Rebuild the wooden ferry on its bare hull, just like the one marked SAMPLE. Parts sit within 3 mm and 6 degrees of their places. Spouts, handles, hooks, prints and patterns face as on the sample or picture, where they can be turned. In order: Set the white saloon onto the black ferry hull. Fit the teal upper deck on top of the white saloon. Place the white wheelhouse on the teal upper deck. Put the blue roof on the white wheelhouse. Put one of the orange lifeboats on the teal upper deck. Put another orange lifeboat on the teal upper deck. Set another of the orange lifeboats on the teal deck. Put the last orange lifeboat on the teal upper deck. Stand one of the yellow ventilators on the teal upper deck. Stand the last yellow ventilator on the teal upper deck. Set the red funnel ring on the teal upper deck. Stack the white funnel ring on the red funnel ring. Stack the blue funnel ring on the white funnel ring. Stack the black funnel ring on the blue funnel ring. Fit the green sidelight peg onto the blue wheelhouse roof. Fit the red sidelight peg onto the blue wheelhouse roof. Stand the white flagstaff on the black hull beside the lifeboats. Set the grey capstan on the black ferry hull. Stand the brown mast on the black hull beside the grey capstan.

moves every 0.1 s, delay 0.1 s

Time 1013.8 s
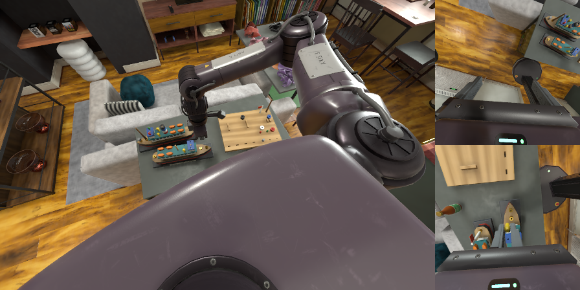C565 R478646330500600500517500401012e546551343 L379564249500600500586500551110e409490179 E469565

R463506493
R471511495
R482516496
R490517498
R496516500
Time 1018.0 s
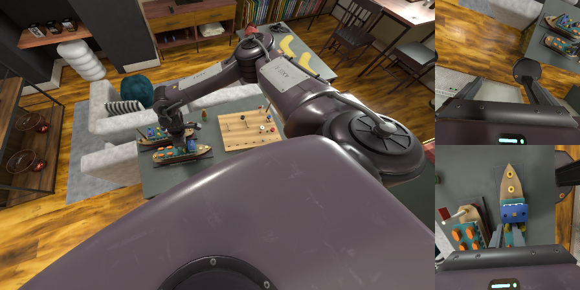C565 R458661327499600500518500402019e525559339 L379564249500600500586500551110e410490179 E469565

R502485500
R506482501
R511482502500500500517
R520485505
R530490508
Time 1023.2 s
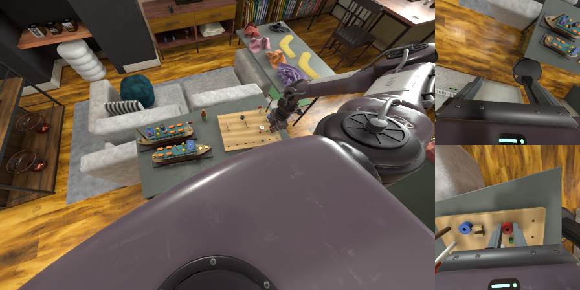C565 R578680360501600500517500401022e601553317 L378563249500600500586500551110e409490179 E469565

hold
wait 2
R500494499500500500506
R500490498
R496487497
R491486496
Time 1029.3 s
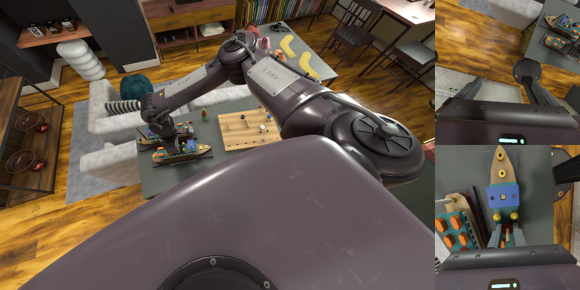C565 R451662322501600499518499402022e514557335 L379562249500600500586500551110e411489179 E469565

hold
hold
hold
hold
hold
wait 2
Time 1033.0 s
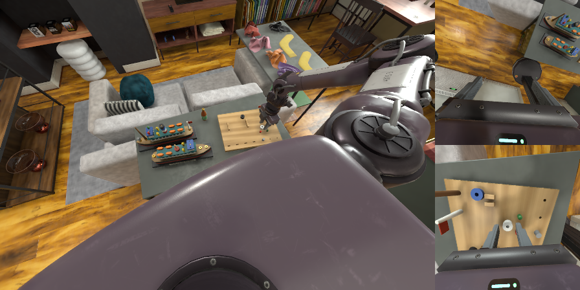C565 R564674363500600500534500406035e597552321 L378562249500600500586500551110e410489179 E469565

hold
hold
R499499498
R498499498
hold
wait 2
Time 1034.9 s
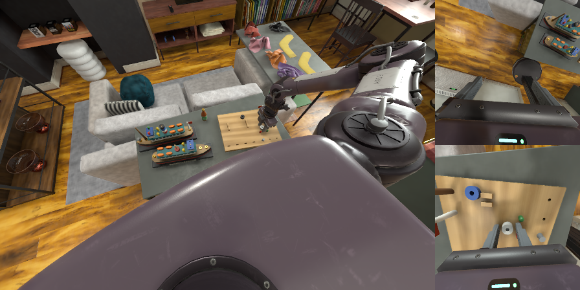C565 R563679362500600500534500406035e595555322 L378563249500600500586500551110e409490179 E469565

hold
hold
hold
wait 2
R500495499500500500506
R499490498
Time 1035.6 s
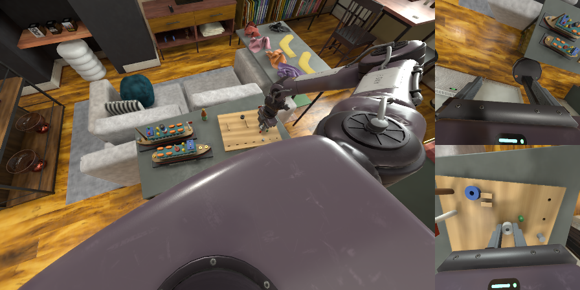C565 R563679362500600500534500406022e596555322 L378563249500600500586500551110e409490179 E469565

R496487497
R491485496
R482484493
R474484489500500499506
R463484486
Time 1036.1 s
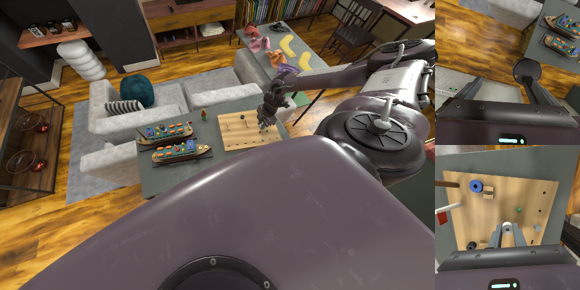C565 R559673361500600500534500406023e597553320 L378563249500600500586500551110e409490179 E469565

R455484483
R449484480
R445484478e476500520
R443483478500500501500e470500522
R443483478e467500522
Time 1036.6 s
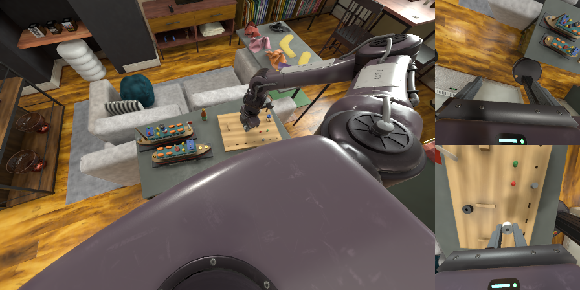C565 R534664352500600500534500406023e590553327 L378562249500600500586500551110e410489179 E469565

R443484478
R444484478
R444485478
R444485478
R444484478e445500513
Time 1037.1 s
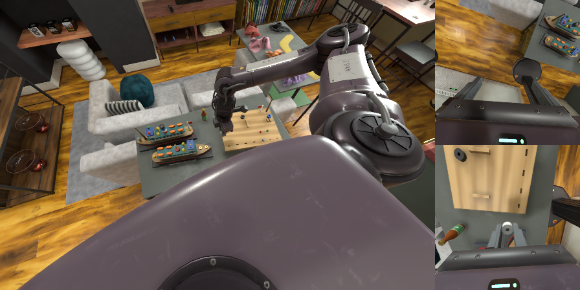C565 R503655340500600500534500406023e569554338 L378562249500600500586500551110e410489179 E469565

R444484478e443498509
R445486479e443499504
R445488479499499501500e441491500
R448490480e445489496
R454492482e450494492
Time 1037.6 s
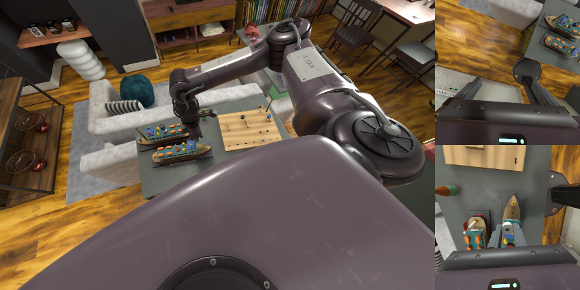C565 R468647328500600499535499406023e533551342 L379562249500600500586500551110e410489179 E469565

R463495484e457492491
R472498488e466492491
R482500493
R490502496
R497503498
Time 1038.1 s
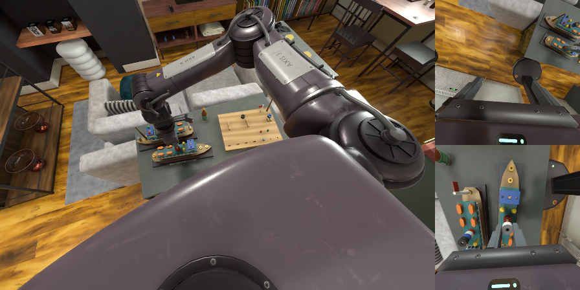C565 R452645322500600499535499406023e519548338 L379562249500600500586500551110e411489179 E469565

R500503499
hold
hold
hold
hold
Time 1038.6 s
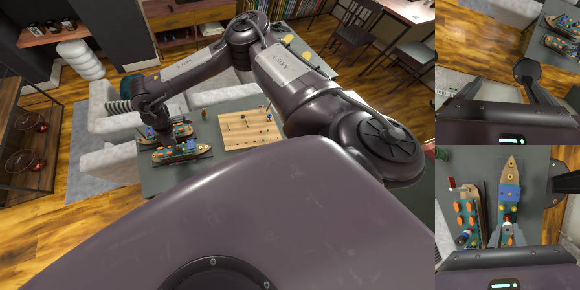C565 R451646321499600499535499406023e518549338 L379562249500600500586500551110e411489179 E469565

hold
R503499501
hold
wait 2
R502501499501500500500
R502502499
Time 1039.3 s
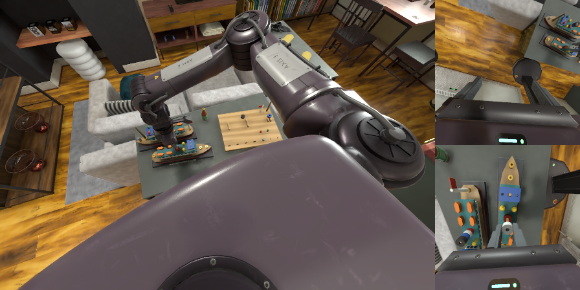C565 R451646322499600499535499406023e518549338 L379562249500600500586500551110e411489179 E469565

R502503499
R502503499
R502505499
R501508500
R502512500
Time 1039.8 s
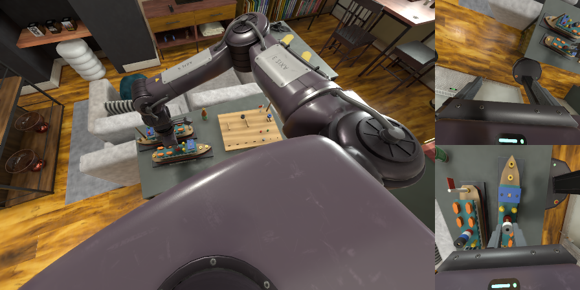C565 R451648322499600500535500406023e518550338 L379562249500600500586500551110e411489179 E469565

R502514499
R501513499
R501512499
R502509500
R502505500
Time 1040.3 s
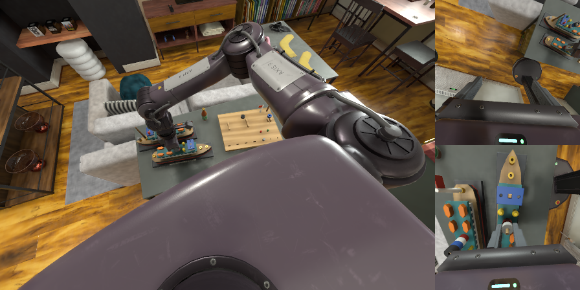C565 R451656321500600500535500406023e516554337 L379562249500600500586500551110e411489179 E469565

R501503500
hold
hold
R502500499500501500510
R502500499500501500507
R502500500500500500500
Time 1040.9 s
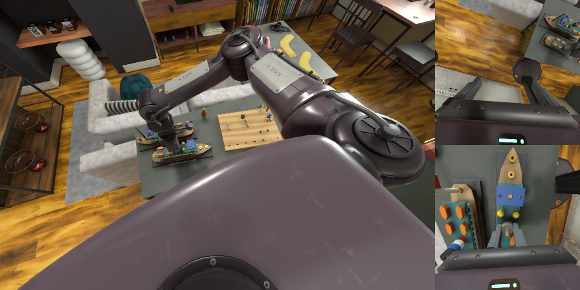C565 R451657322500600500534500406023e516555337 L379562249500600500586500551110e411489179 E469565

hold
hold
hold
R501499499
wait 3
R501493500500500500506
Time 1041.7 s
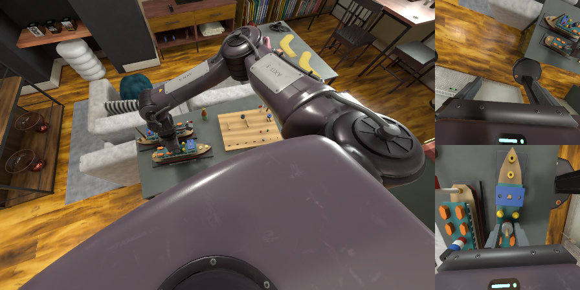C565 R451658322500600500534500406030e516555336 L379562249500600500586500551110e411489179 E469565

R502485500
R505476502500499500500
R510471504500498500500e509480505
R518472507500497500500e518479507
R526477511500495500500
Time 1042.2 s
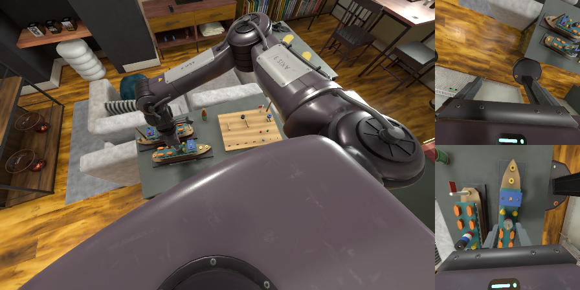C565 R454647323500600500536500407036e519551338 L379563249500600500586500551110e411490179 E469565

R535484516500493500500
R542489520500492500500
R548495522500491500500
R551501524500490500500
R553507524500490500500e547497499
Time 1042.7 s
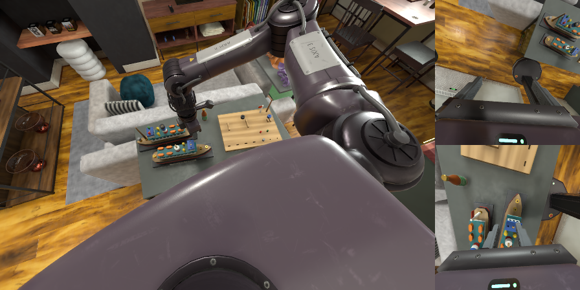C565 R475641333500600500549500413036e540544342 L379563249500600500586500551110e410490179 E469565

R553511524500490500500e547497496
R553514525500490500500
R553516525500490500500
R553518525500490499500
R552517525500489499500
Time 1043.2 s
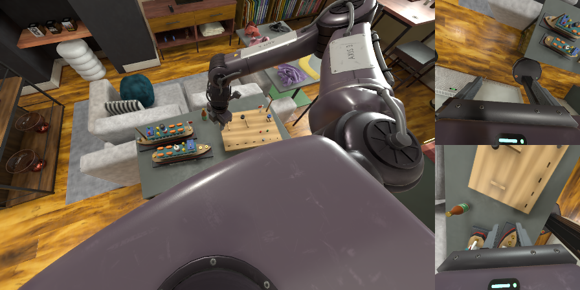C565 R504648347499600500565500424036e567544339 L378562249500600500586500551110e410489179 E469565

R552517524500489500500
R552517524501490500500
R553517524501490500500
R552517525500489500500e524511485 Le499499502
R552517524500489500500
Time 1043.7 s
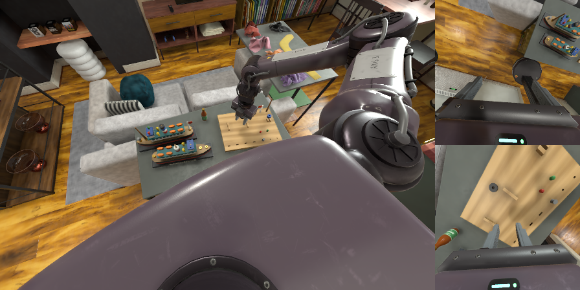C565 R535659362500600499580500440036e588549329 L378562249500600500586500551110e410489179 E469565

R552518524501490500500
R552517525501490500500
R551517524500490500500
R548515522500490500500
R543513520501491499500
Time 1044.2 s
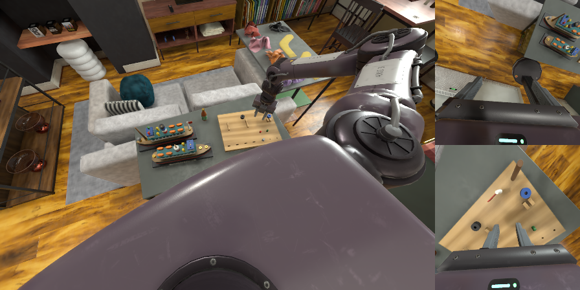C565 R561669374500600499589500455036e592551325 L378562249500600500586500551110e410489179 E469565

R535510516501493499500
R527508512501494500500
R518506508501496500500
R510503505500498500500
R505501501500499500500
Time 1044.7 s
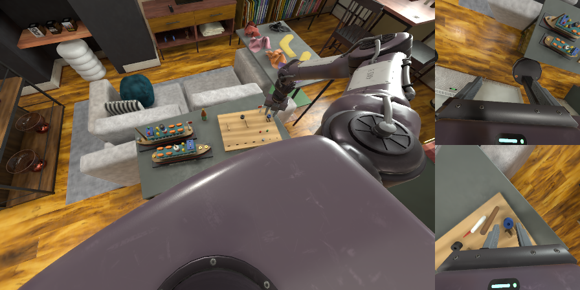C565 R577674382500600500594500465036e589554327 L378562249500600500586500551110e410489179 E469565

hold
hold
hold
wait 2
R498499498
R497499498
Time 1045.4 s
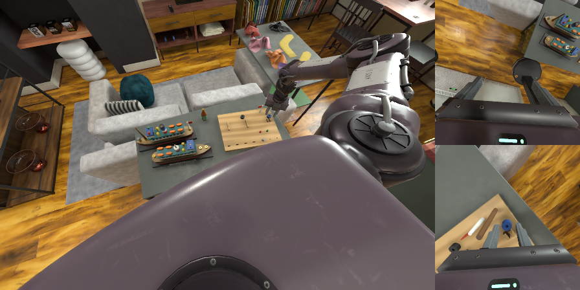C565 R578674382500600500594500466036e590554327 L378562249500600500586500551110e410489179 E469565

hold
hold
hold
R500501499
R500504499
R500507498
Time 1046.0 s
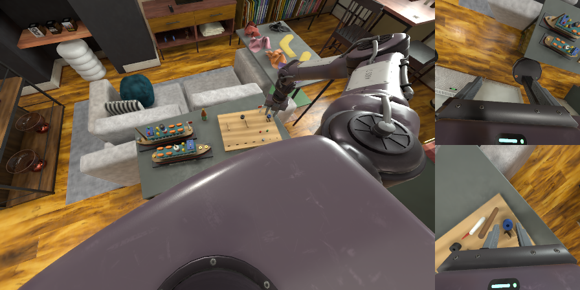C565 R577675382500600500594500466036e589554327 L378562249500600500586500551110e410489179 E469565

R500509498
R500507499
R500504499
hold
hold
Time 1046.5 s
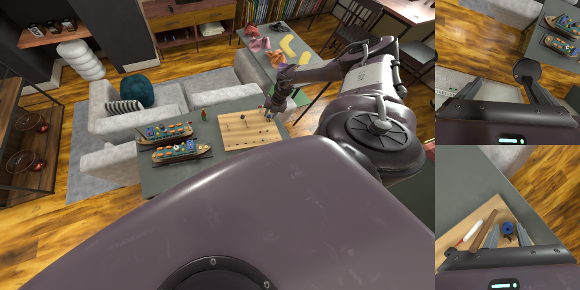C565 R577679382500600500594500466036e587557328 L378562249500600500586500551110e410489179 E469565

R500499499500500500464
hold
hold
hold
hold
hold
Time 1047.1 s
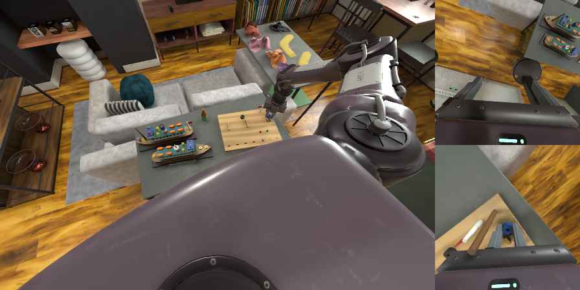C565 R577679382500600500594500466022e587557328 L378562249500600500586500551110e410489179 E469565

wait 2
R500493498500500500506
R499487498
R496485497
R492486495
R484486491
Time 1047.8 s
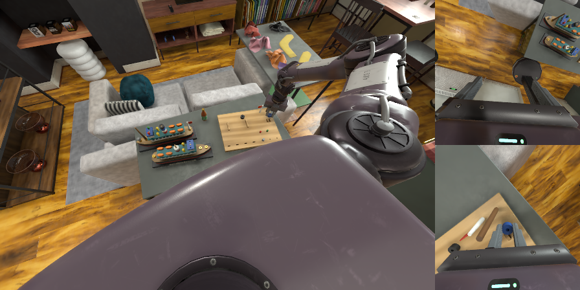C565 R576675381500600500594500466022e589555327 L378562249500600500586500551110e410489179 E469565

R476486487500500500506
R466486483
R459486479
R453486476
R449487474
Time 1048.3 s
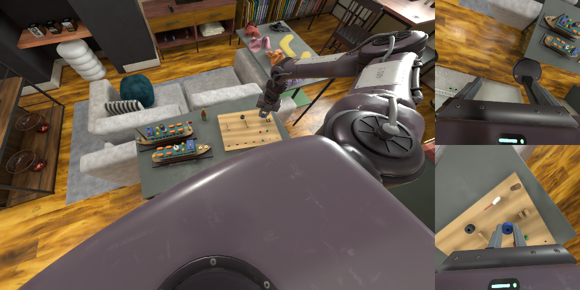C565 R561668374500600500594500466022e593552325 L378562249500600500586500551110e410489179 E469565

R447487474
R448487474e483498513
R449487474500500500500e479497515
R449487474e476497516
R448487473
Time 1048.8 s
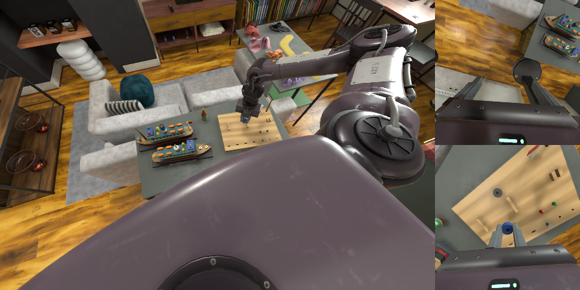C565 R533661361500600500594500466022e587551330 L378562249500600500586500551110e410489179 E469565

R449487473
R449487474
R448487474
R448487474e457500514
R449487474e454498512
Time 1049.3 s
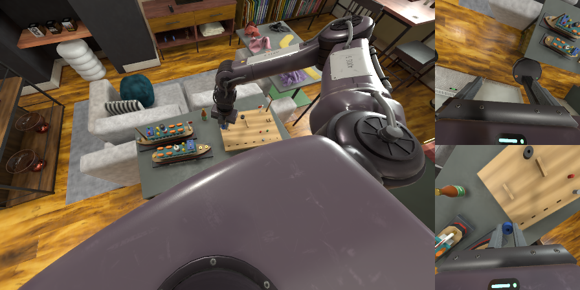C565 R504654347500600500594500466022e569551338 L378562249500600500586500551110e410489179 E469565

R449487474e450499509
R449487474e450501505
R449487474e450499502
R450491474
R454493476e448497494
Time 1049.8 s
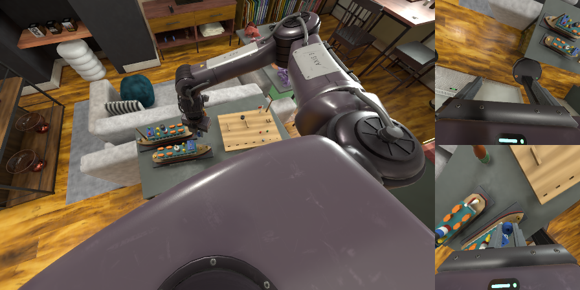C565 R475647333500600500594500466022e543550343 L378562249500600500586500551110e410489179 E469565

R458494479e453490491
R466498482
R474500486
R483501491
R491503495
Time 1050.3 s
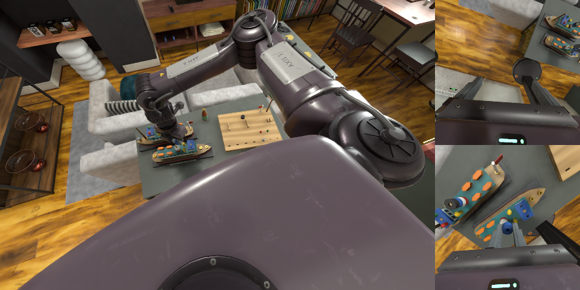C565 R454645323500600500594500466022e521549339 L379563249500600500586500551110e411489179 E469565

R497503498
R500503500
hold
hold
hold
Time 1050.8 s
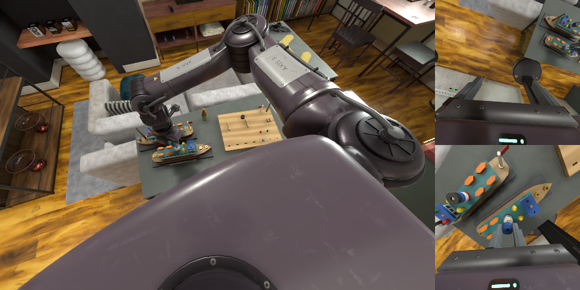C565 R451647322500600500594500466022e517550337 L379562249500600500586500551110e411489179 E469565

hold
hold
R504500500
hold
hold
hold
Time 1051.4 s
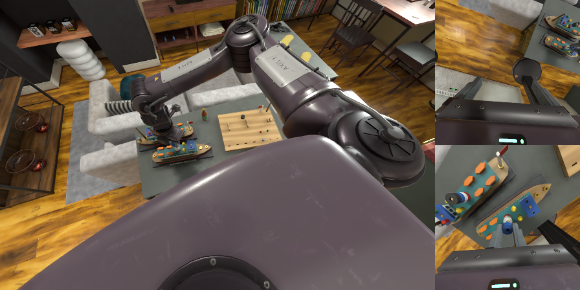C565 R451647322500600500594500466022e518550338 L379562249500600500586500551110e411489179 E469565

R502500500
R502502499
R502503499
R502503500
R502504500
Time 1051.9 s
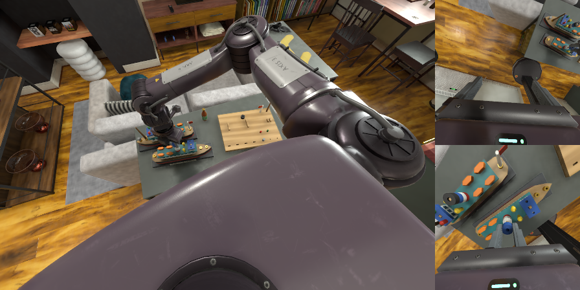C565 R451649322500600500594500466022e518551338 L379562249500600500586500551110e411489179 E469565

R501507500
R501510500
R502511499
R502509499
R501506500
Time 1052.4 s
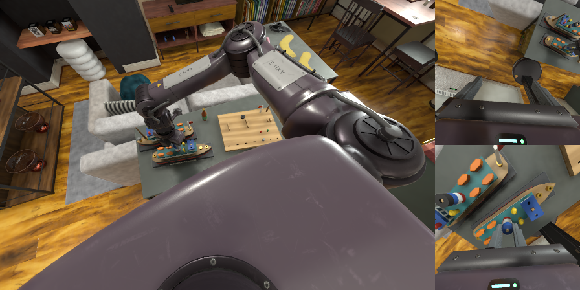C565 R451653322500600500594500466022e517554337 L379563249500600500586500551110e411489179 E469565

R501503500
hold
R502500499
hold
hold
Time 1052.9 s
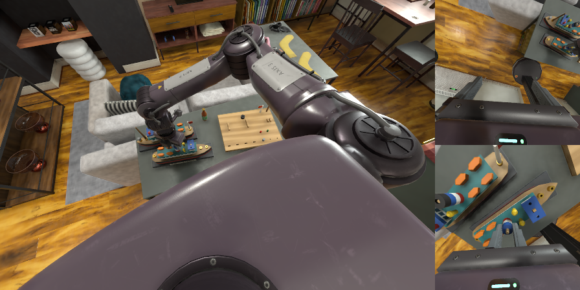C565 R451655322500600500594500466022e517555337 L379562249500600500586500551110e411489179 E469565

hold
R501500500500500501510
R501500500500500501508
hold
hold
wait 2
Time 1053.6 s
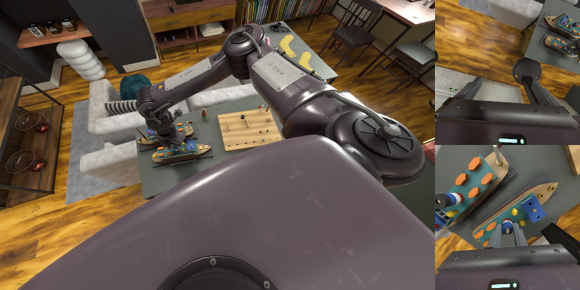C565 R451655322499600500594501466031e517555337 L379562249500600500586500551110e411489179 E469565

hold
R502499499
hold
hold
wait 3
R501492500500500500506
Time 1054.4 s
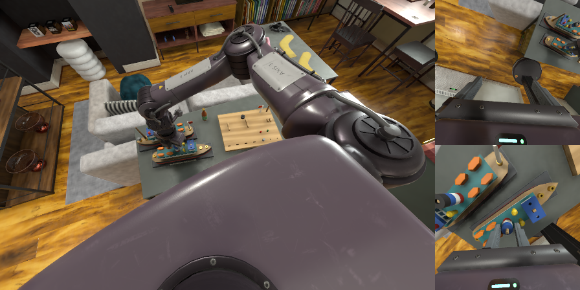C565 R451655322499600500594501466030e517555337 L379562249500600500586500551110e411489179 E469565

R502485500
R505481502
R510481505500499500500
R517485510
R524489516500499500500e520489508
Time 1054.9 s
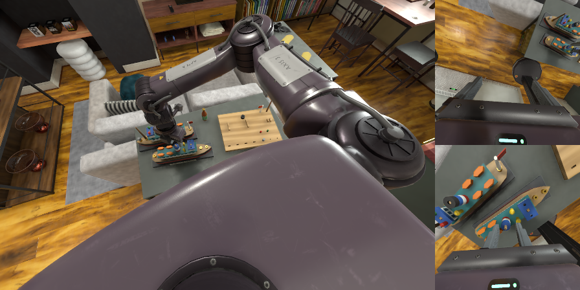C565 R454647323499600500594501466036e520551339 L379563249500600500586500551110e411489179 E469565

R532495521500498500500
R540501526500497500500
R546507530500497500500
R549512533500498500500
R550515534500498500500e541499501
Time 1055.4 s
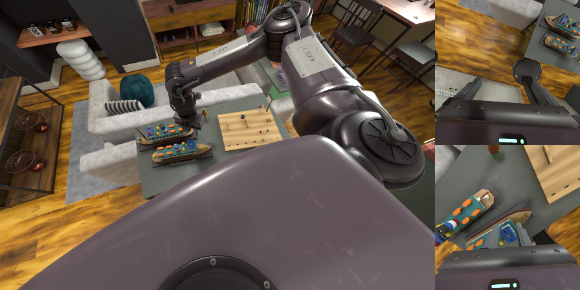C565 R474647337499600500595501470036e539547342 L379562249500600500586500551110e411489179 E469565

R549517533500497500500
R549518533500497500500
R550519533500497499500
R549518534500497500500
R549518534500497500500
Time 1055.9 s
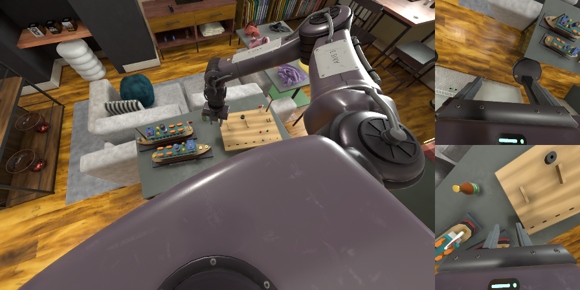C565 R501657356500600499597500475036e561549341 L378562249500600500586500551110e410489179 E469565

R550518533501498500500e519502495
R548518533501498500500
R545517531501497500500
R541517527500497500500
R534516523500498500500e504512497
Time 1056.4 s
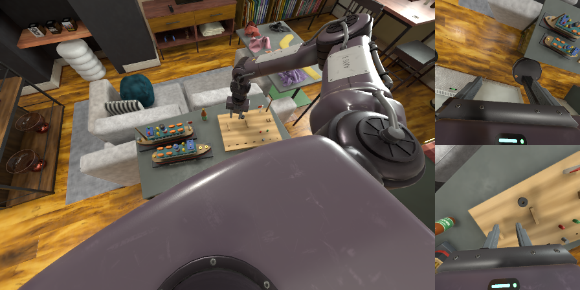C565 R529668375500600499598500481036e572551337 L378562249500600500586500551110e410489179 E469565

R526514517e501512498
R518511511501499500500
R510507506
R505503502
R501500500
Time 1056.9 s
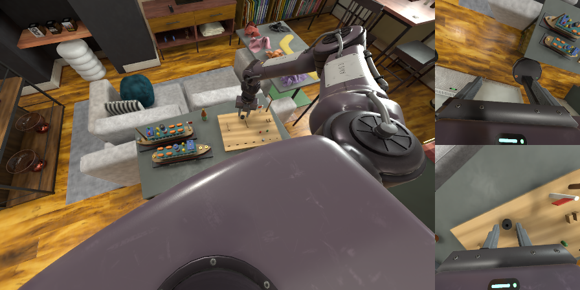C565 R538675381500600500598500483036e573556336 L378563249500600500586500551110e410490179 E469565

hold
hold
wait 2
R499499499
R498499498
hold
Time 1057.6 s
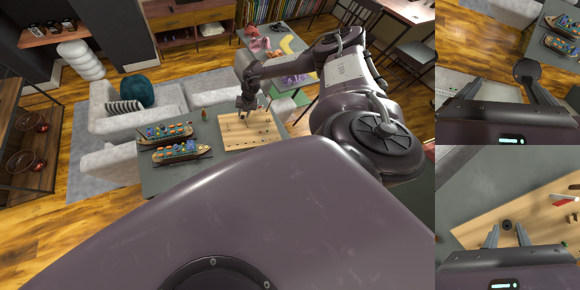C565 R537675381500600500598500482036e573556336 L378563249500600500586500551110e410490179 E469565

hold
hold
R500502499500501499500
R500505499500502499500
R500507499
R501508499
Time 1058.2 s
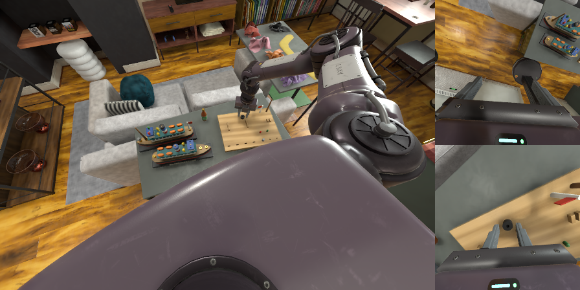C565 R537676381501600500598499481036e572557337 L378563249500600500586500551110e410490179 E469565

R501507499
R500505499
hold
hold
R500499499500500500464
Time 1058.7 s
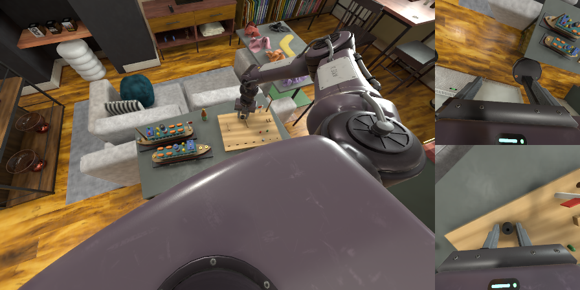C565 R537679381501600500598499481036e570559337 L378563249500600500586500551110e410490179 E469565

hold
hold
hold
hold
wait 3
R500496499500500500506
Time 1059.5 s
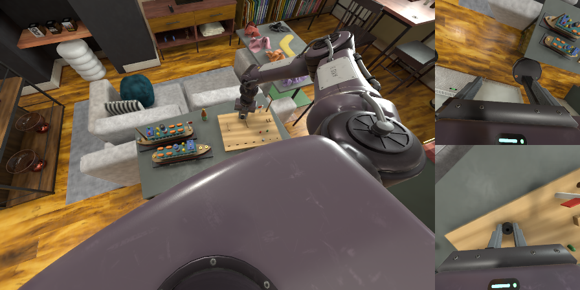C565 R537679381501600500598499481022e570559337 L378563249500600500586500551110e410490179 E469565

R500492499
R497489497
R493488493
R486485488
R478483483
